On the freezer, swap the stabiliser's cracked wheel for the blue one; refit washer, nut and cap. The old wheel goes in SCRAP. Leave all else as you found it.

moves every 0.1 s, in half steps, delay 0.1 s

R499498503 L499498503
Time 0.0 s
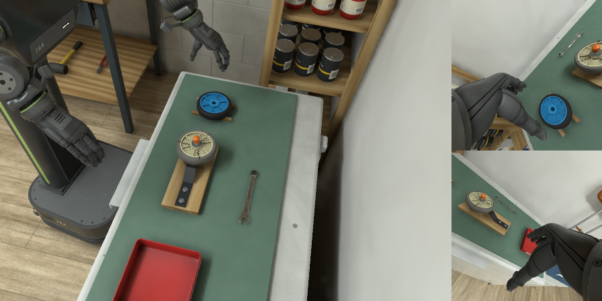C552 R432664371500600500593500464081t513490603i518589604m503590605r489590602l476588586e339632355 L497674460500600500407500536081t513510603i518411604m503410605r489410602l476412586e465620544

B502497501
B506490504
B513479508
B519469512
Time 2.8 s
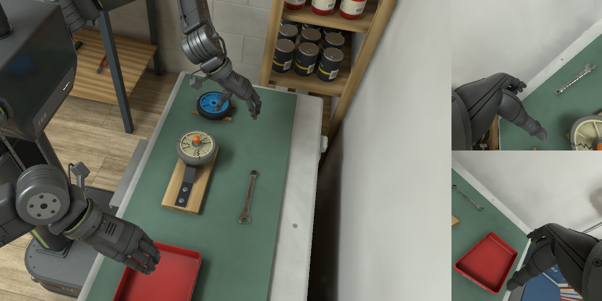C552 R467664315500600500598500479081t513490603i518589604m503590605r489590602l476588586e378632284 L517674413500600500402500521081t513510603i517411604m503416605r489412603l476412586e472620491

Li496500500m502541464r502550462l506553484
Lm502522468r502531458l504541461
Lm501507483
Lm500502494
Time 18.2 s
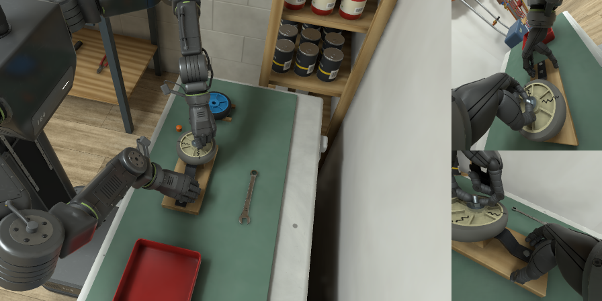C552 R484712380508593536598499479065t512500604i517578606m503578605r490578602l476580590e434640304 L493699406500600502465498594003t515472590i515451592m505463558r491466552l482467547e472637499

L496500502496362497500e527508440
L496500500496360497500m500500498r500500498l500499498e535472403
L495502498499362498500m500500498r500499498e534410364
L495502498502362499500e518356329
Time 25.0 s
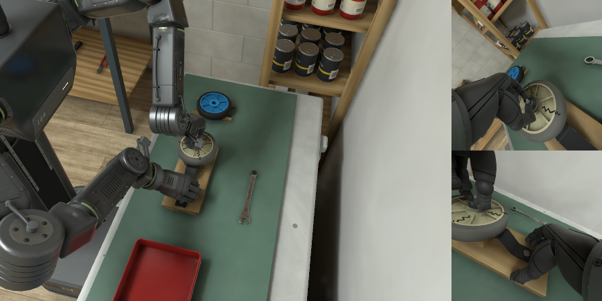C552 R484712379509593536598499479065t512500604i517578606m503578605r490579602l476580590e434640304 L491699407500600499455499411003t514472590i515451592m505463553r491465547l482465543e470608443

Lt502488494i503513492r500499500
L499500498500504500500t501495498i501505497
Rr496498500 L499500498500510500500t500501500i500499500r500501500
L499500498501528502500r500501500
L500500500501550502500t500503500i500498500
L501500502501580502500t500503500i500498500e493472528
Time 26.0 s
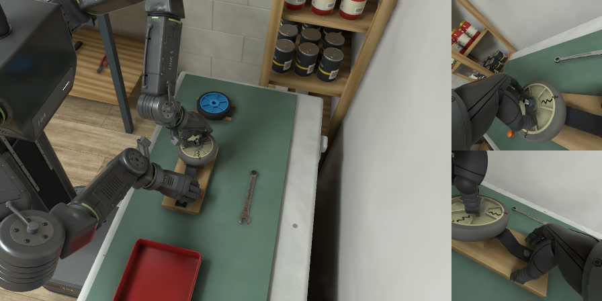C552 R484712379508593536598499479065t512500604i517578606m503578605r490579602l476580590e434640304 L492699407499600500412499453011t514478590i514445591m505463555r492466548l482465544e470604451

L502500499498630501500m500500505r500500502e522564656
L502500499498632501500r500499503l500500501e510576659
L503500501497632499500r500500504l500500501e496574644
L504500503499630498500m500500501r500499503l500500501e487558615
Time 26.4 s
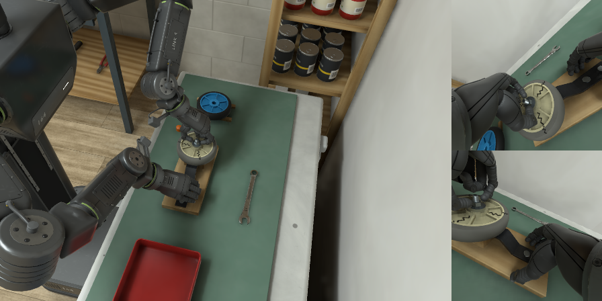C552 R484712380509593536598499479065t512500604i517578606m503578605r489579602l476580590e434640304 L492699406498600501404498527011t514477590i514444591m505463561r492466552l481466547e474613476

Rr497498501 L503500501497630499500r500500502l500500501e484536581
L503500496497616499500l500500501
L505498496496600500500l501501503e494496512
L508496494496586500500e502532514
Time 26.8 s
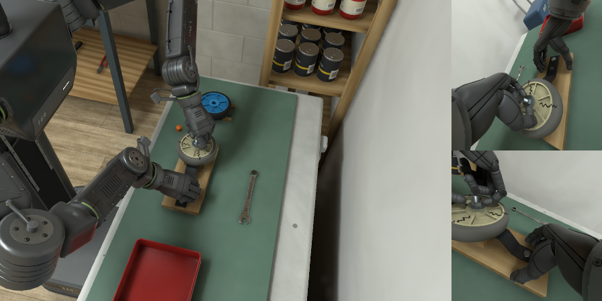C552 R484712380509593536598499479065t512500604i517578606m503578605r489579602l476580590e434640304 L492700407499600503449497586011t514477590i514444591m505463562r492466555l481467548e472620491

L506496495497592499500e509586524
L503498496497606499500e514608515
Rr497497501 L497500499496622502500
L494498496497628504500
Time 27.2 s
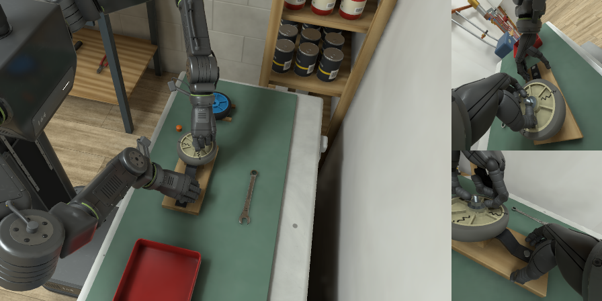C552 R484712380509593536598499479065t512500604i517578606m503578605r489579602l476580590e434640304 L493699406501600503501497600011t514477590i514444591m505463562r492466556l482468550e473629494

L493498495495606503500
L496498495496564502500e514522460
L496498497498528501500
hold
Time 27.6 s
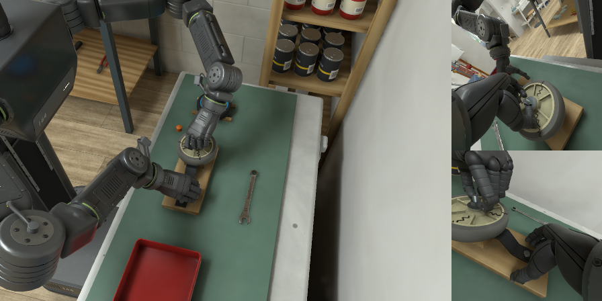C552 R484712380509593536598499479065t512500604i517578606m503578605r489578602l476580590e434640304 L492699405500600500559500581011t514477590i514444591m505463562r492466556l482468550e477640487

Rr498498501
L500500500
Lt501497500i500503500
L502500499500508500500t501496500i501505500
L502500499500512500500
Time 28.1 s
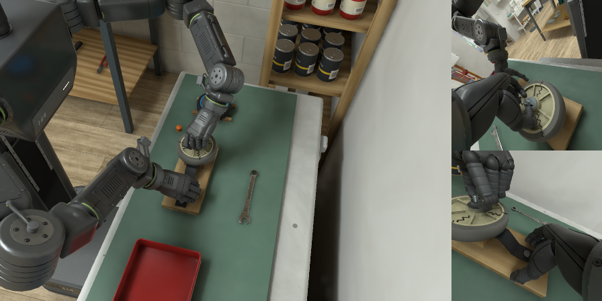C552 R484712379509593536598499479065t512500604i517578606m503578605r490579602l476580590e434640304 L492699405500600500561500579010t514476590i514444591m505463562r492466556l482468550e477639486

Li500505500
L500500500500498500500t500498500i500505500
L500500500502476499500t499503500i500505500
Rr497497501 L501500502502452499500t500502500i500501500
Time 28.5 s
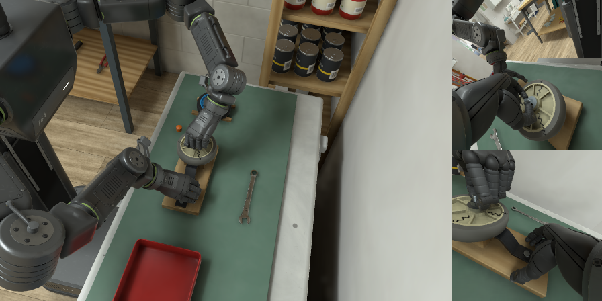C552 R484712379509593536598499479065t512500604i517578606m503578605r490579602l476580590e434640304 L493699405500600500565500576004t515473590i515450592m505463562r492466556l482468550e477640485

L502502504501418497500t500495498i501505497m500500499r500500499l500500499e481468549
L502502504499394498500t501488495i502511493m500500497r500500497l500500498
L502500504499388498500t502485493i503514491l501500498
L500498504497394499500m500500497l501500498
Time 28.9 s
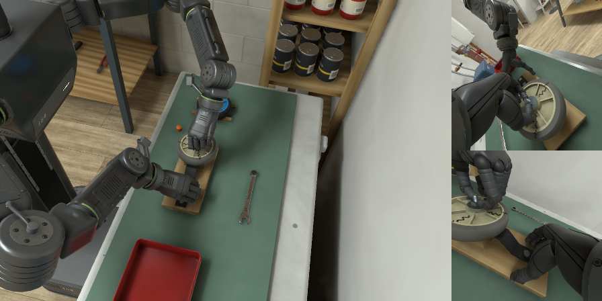C552 R484712379509593536598499479065t512500604i517578606m503578605r490579602l476580590e434640304 L493699405501600502530498595003t515473589i515451591m505463561r492466554l482467549e475635492

L497500504496402502500t502485493i503515491m500500497r500500498l501500498e487428502
L495500503496404502500r500500498l500500498e494474505
L496500502498402501500m500500497r500500498l500500498
L496500502497394499500i503516490r500500498l500500498
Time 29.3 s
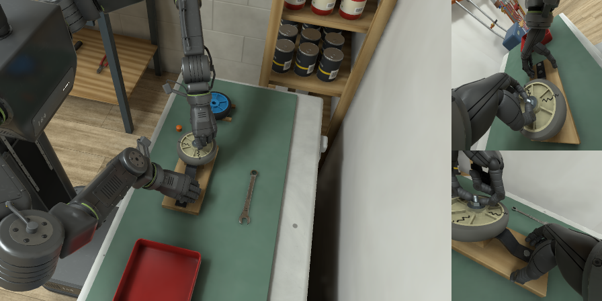C552 R484712379508593536598499479065t512500604i517578606m503578605r490579602l476580590e434640304 L493699406500600502471498596002t514472590i515451592m505463557r492466552l483467547e472624494

L498500501498380496500
L498500501498370496500m500500498r500500498l500499498e526526443
L497500499499364498500e530494406
L495500498499364498500e525450372
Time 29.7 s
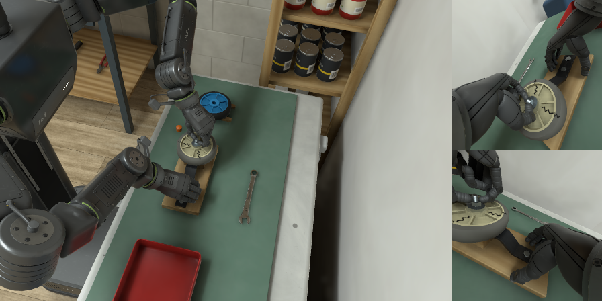C552 R484712380509593536598499479065t512500604i517578606m503578605r489579602l476580590e434640304 L493699407498600501418498557002t514472590i516451592m505463555r492466550l482467545e474629491

L496500497501364497500m500499499r500499499l500499499e512422345
L496500497503364496500e494406336
L496500497504362498500e477414331
L496500497504362498500e465428344
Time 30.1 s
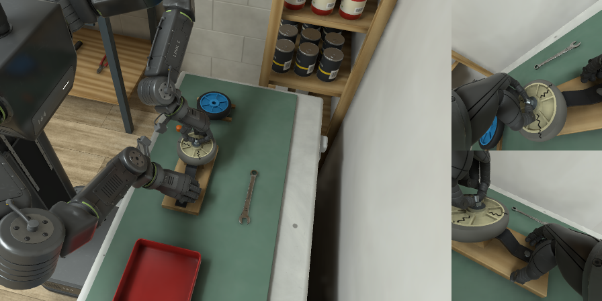C552 R484712380509593536598499479065t512500604i517578606m503578605r489579602l476580590e434640304 L492699407498600499402498481003t514472590i516451592m505462553r492466548l482466543e477619469

L498500496504362498500r499499499l500499499e459448360
L498500496502386499500e464470393
R498510501 L500498496502428499500
L501500497500468500500
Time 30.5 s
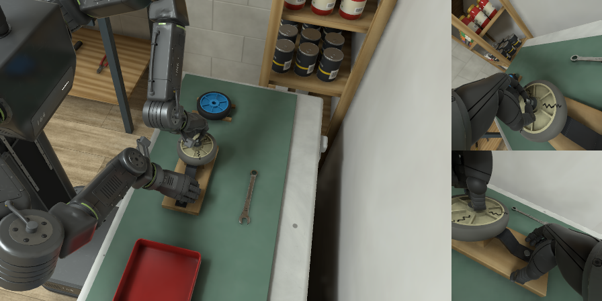C552 R483712379509593536598499479065t512500604i517578606m503578605r490579602l476580590e434640304 L492699407500600499443499418003t514472590i516451592m505462553r491465547l482465543e471609446

Rr497496502 L501500497
hold
Rr497495501
Lt503489494i502512492r500499500
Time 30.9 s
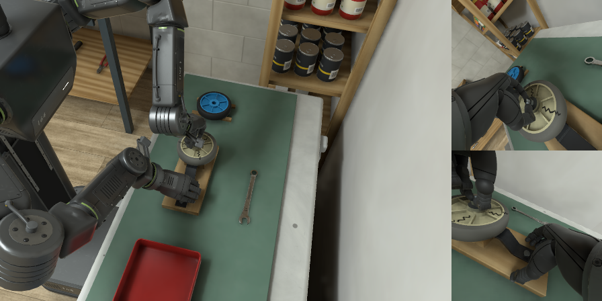C552 R484712379509593536598499479065t512500604i517578606m503578605r489579602l476580590e434640304 L491699407500600499455500411003t514472590i516451592m505462553r491465547l482465542e470608443

L501500497501504502500t501496499i501505498r500499500
L502500499501512502500t500501500i500499500r500501500
L502500499500530500500t500502500r500501500
L500502500500554500500t500503500i499498500
Rr498496501 L501500502500584500500t500503500i499497500e493472528
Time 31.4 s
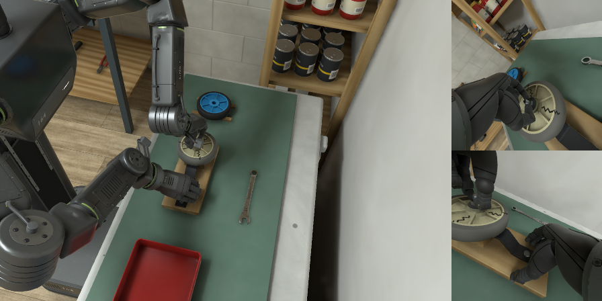C552 R484712379509593536598499479065t512500604i517578606m503578605r489578602l476580590e434640304 L492699406500600500449500414004t513473590i516450593m505462553r491465547l482465542e470607443

L501500502501608502500t500505500i499493499m500500501r500500501l500500501e502478555
L501500502501624502500i499495499m500501505r500501503l500501503e522504601
L501500502500628500500t501502500m500500505l501503504e531530629
Rr497496502 L501500502498630501500t501499501m500500505r500501506l500501503e527544644
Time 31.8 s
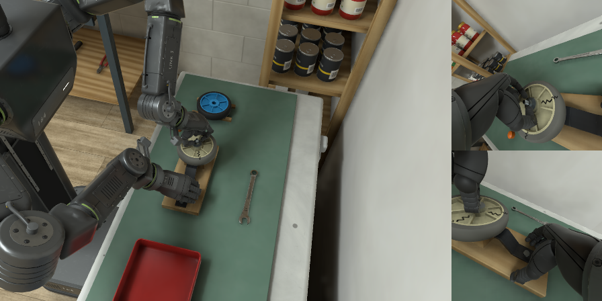C552 R484712379508593536598499479065t512500604i517578606m503578605r490579602l476580590e434640304 L492699406499600500411499455012t513478590i515444592m505463555r492465548l482465544e470604452

L500498500497630499500m500500505e520564657
L502498499497632499500l500500501e509578658
Rr497496501 L504498500497630499500r500500502l500500502e497574641
L504500503499630498500e487558615
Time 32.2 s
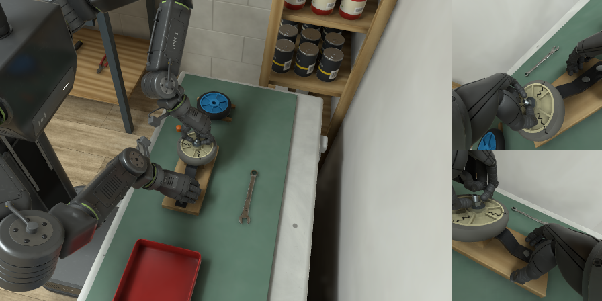C552 R484712379509593536598499479065t512500604i517578606m503578605r490579603l476580590e434640304 L492699406498600501402498520011t514477591i514444592m505463561r492466554l481466546e474613476

L503502501498628501500m500500501e485534578
L501500497497616499500l501501502
L505498496496602500500e495502513
L505496493495590498500e504546518
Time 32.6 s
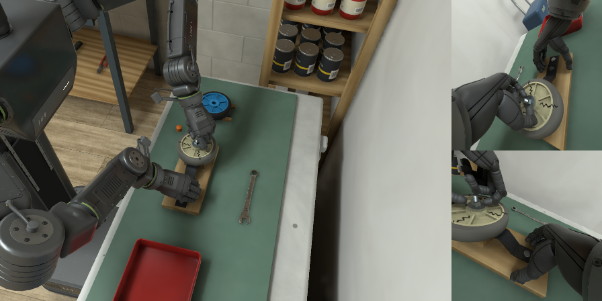C552 R484712379509593536598499479065t512500604i517578606m503578605r489579602l476580590e434640304 L492700407499600503450497587011t514477591i514444592m505463562r492467555l482467549e472620491

L506496495497596499500e510590522
L501498497498610501500
L497498499496624502500
L494498496496628502500e526574448
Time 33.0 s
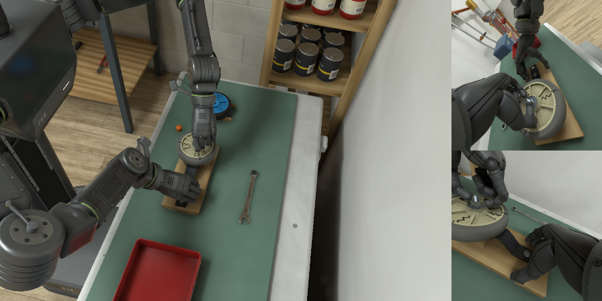C552 R484712379509593536598499479065t512500604i517578606m503578605r489579602l476580590e434640304 L493699406501600503504497600011t514477591i514444592m505463562r492467555l482468550e473630494

L494498496496598502500
L496498495496556502500
Rr497496500
L498500501500506500500
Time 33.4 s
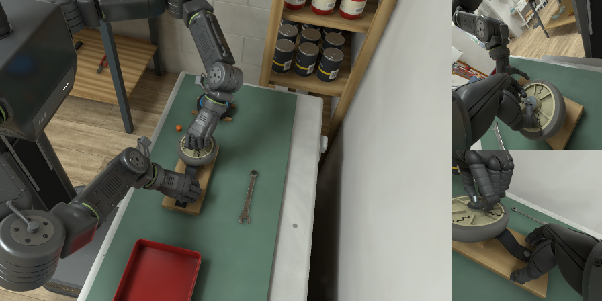C552 R484712379509593536598499479065t512500604i517578606m503578605r489578602l476580590e434640304 L493699405500600500559500581011t514477591i514444592m505463562r492467555l482468550e477640487

hold
Rr498496501
Lt500496500i500505500
Rr498496502 L500498500500498500500
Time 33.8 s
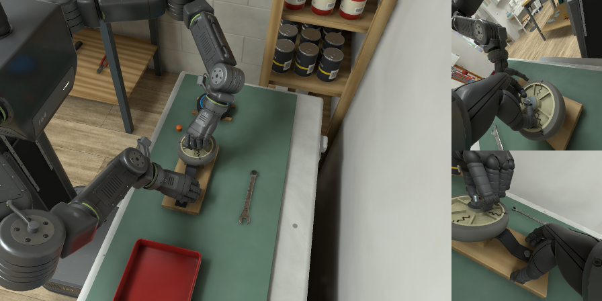C552 R484712380508593536598499479065t512500604i517578606m503578605r489579601l476580590e434640304 L493699405500600500561500579011t514477591i514444592m505463562r492467555l482468550e477640486

L500498500500496500500i500505500
L500500500500494500500t501498500i501505500
L498500501500486500500t500498500i500505500
L498500501500470500500t500502499i500501499
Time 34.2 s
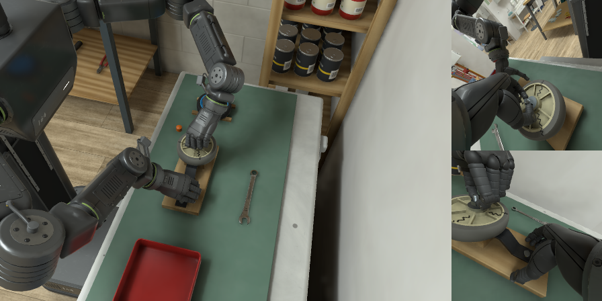C552 R484712379509593536598499479065t512500604i517578606m503578605r489579602l476580590e434640304 L493699405500600500560500580004t515473591i515450592m506463562r492467555l482468550e477640487

L501500502500446500500t500497497i501505497m500500499e490478529
L502500504502414499500t501491495i502510494m500500497r500500498l500500498
L502500504501394497500t502486492i503514491
L500500504499388498500t502487494m500500497r500500497l501500498e480418523
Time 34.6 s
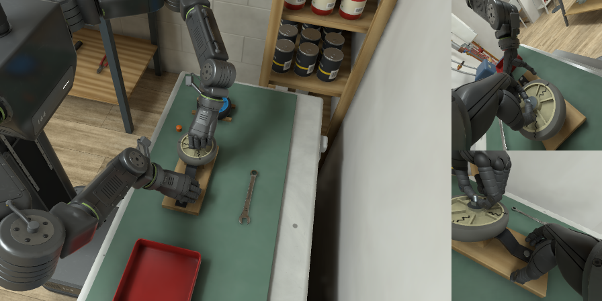C552 R484712379509593536598499479065t512500604i517578606m503578605r490579602l476580590e434640304 L493699405500600502528498596003t515472589i515451591m506463561r492467554l482467549e475637491

L500500504497394499500t502486493i504516490m500500497l501499498e484424508
L495500504496398502500r500500498e490470507
L496500502498394501500m500500497r500500498l500500498
L497500504497386499500r500500498l500500498
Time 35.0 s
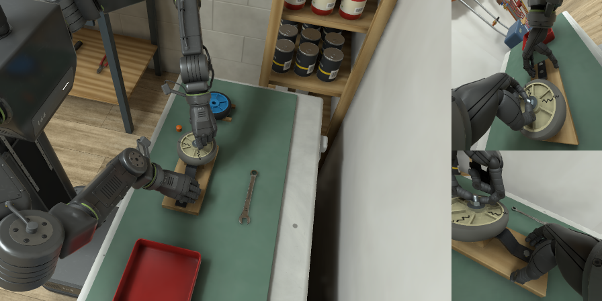C552 R484712379509593536598499479065t512500604i517578606m503578605r490578602l476580590e434640304 L493699406499600502467498594003t514472589i515451592m506463557r492467552l483467546e472625494

L499500503496376497500
L498500501496370497500m500500498r500500498l500499498e525526446
L496500500498366496500e530486410
L496500500499366498500e524444371
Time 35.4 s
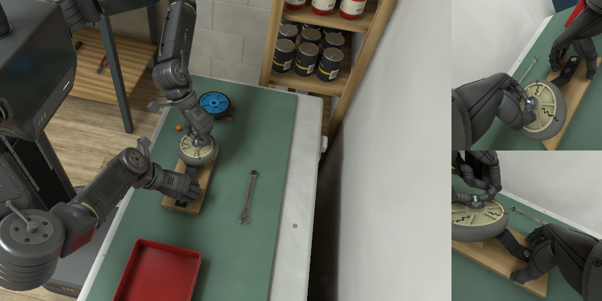C552 R484712379509593536598499479065t512500604i517578606m503578605r490579602l476580590e434640304 L493699407498600501413498549003t515472590i515451592m506463555r492467549l482466544e474630492

L496500500501366497500m500499498r500499499l500499499e511414344
L497500499503366496500e494406336
L497500499504366498500e479414337
L497500499504366498500e468432347
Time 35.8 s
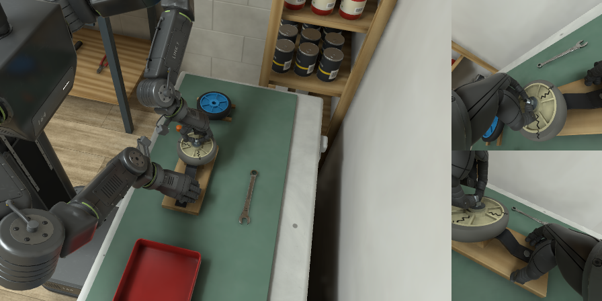C552 R484712380509593536598499479065t512500604i517578606m503578605r489579602l476580590e434640304 L492699407498600499404498474003t514472590i515451592m506462553r492466548l482465543e477619470

L499500498504366498500r500499499e462450361
L498500496502382499500e464468389
Rr497496501 L498500496501422497500
hold
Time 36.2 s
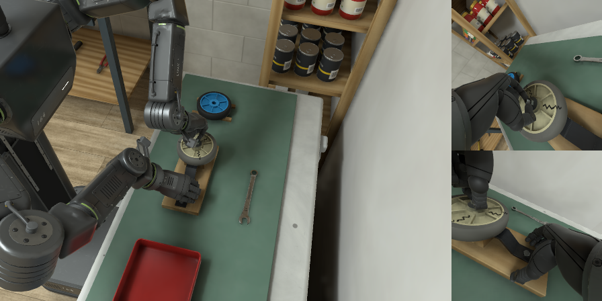C552 R484712379509593536598499479065t512500604i517578606m503578605r490579602l476580590e434640304 L492699407499600499446499416003t514472590i515451592m506462552r492465547l482465543e471608447

L501500497500486500500r499499499
hold
hold
L502500499500504500500t502488494i503514491
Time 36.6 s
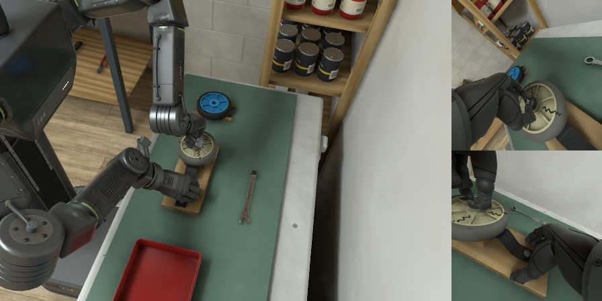C552 R484712379509593536598499479065t512500604i517578606m503578605r489579602l476580590e434640304 L491699407500600499455499411003t514472590i515451592m506462552r491464547l482465543e470608443

L502500499500512500500t501495498i501506497
L502500499500532500500t500501500i500499500
L502500499500554500500
L503500501502584499500t500502500i500498500e492472526
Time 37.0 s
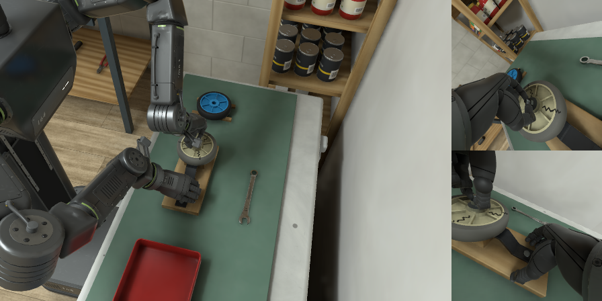C552 R484712379509593536598499479065t512500604i517578606m503578605r490579602l476580590e434640304 L492698407500600499446499416004t514473590i515451592m506462552r491464547l482465543e470607444

L502500504502608499500t500503500i500497500e501478553
L501500502501624502500t500506501i499495500r500500501e520506597
L501500502501628502500i499495500m500501504l500501501e531530629
L503500501498630501500t500502501m500501505r500502505l500502504e527546644
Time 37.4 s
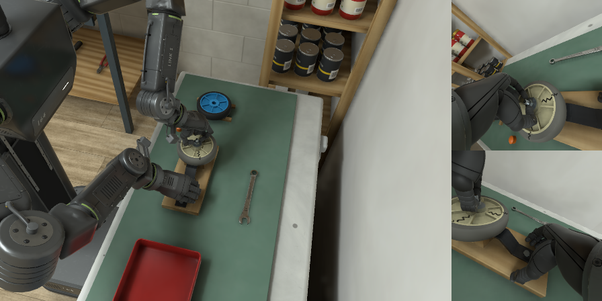C552 R484712379509593536598499479065t512500604i517578606m503578605r490579602l476580590e434640304 L492699407499600500407499463011t514478590i515446592m506462552r491464547l482465543e470604452

L502500499497632499500t500499500m500500505r500501503l500501503e520566657
L502500499497632499500m500500505r500501505e507572658
L502498499497632499500m500500505r500500504l501501503e495570642
L503500501499630498500r500500504e488560613
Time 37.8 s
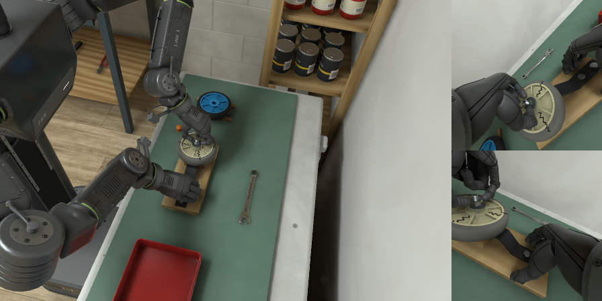C552 R484712379509593536598499479065t512500604i517578606m503578605r490578602l476580590e434640304 L492699406498600501408498538012t514478590i514444592m506463559r491466552l481467546e474613476

L503500501497630499500r500500502e485538578
L502498499497618499500r500500501l500500501
L505496496496602500500l500500501e495508518
L507494492495592498500e505552520
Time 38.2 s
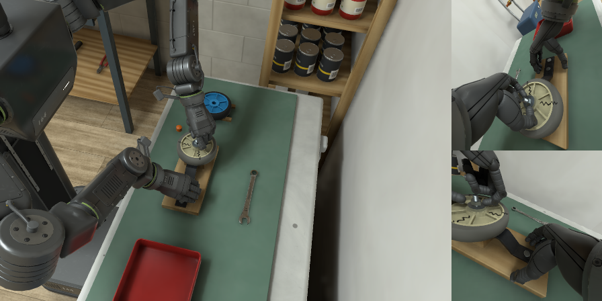C552 R484712380509593536598499479065t512500604i517578606m503578605r489579602l476580590e434640304 L492699407499600503457497590012t514478590i514444592m506463562r491466555l482468549e472620491

L505498493496598500500e512596521
L501500497496612502500
L497498499496624502500
L494496496496626502500
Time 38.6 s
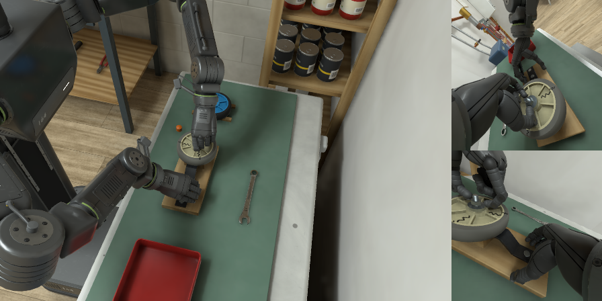C552 R484712380509593536598499479065t512500604i517578606m503578605r489579602l476580590e434640304 L493699406500600502515498599012t514478590i514444592m506463562r491466555l482468550e473631494

L494496496496594502500e521542448
L496498495498554501500
L497500499
hold
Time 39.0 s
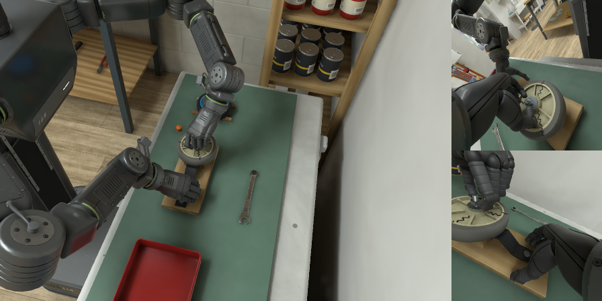C552 R484712379509593536598499479065t512500604i517578606m503578605r489578602l476580590e434640304 L493699405500600500561500580012t514478590i514444592m506463562r491466555l482468550e477640487

hold
Rr498497501
L500500500500498500500t501495500i501506499
L499500498500494500500
L498500501500490500500i501505500
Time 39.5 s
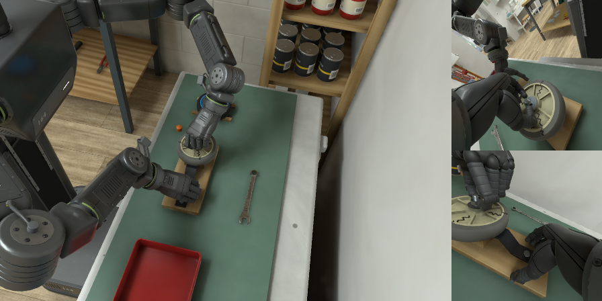C552 R484712379509593536598499479065t512500604i517578606m503578605r490578602l476580590e434640304 L493699405500600501561499579008t514475590i515447592m506463562r491466555l482468550e477640486

L498498501499488498500t500498500i500505500
L498498501499482498500t500503500
L500500500500468500500t500501499i500502498
L501500502500442500500t501494496i502507495m500500498r500500498l500499499e486476536
